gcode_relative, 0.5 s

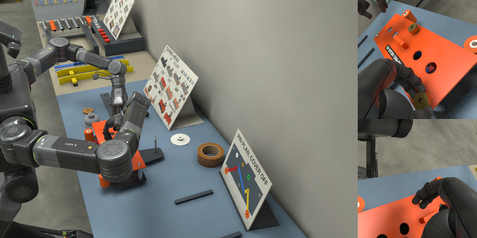R 347 -97 182, 0 0 -100, -63 77 -1, 56, tips 15 11 124, 24 82 126, 7 82 126, -10 40 66, -22 39 60. L 413 172 114, 0 0 -100, 27 96 0, 22, tips 21 -27 125, 24 -65 126, 6 -64 126, -11 -43 56, -22 -42 51. Base. Camera 128 -1243 1063, 32 76 -56, 92 -38 1

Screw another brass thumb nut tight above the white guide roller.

T1 G91 G1 X0.0 Y0.0 Z0.0 A0.0 B0.0 C0.0 S56.0
T2 G91 G1 X-0.1 Y0.3 Z42.6 A0.0 B0.0 C0.0 S42.6
T2 M100 (thumb) -3.6 10.8 0.4
T2 M100 (index) -0.7 -10.9 0.3
T2 M100 (middle) -0.1 -12.9 0.4
T2 M100 (ring) 0.2 2.3 6.4
T2 M100 (little) -0.4 1.0 2.9
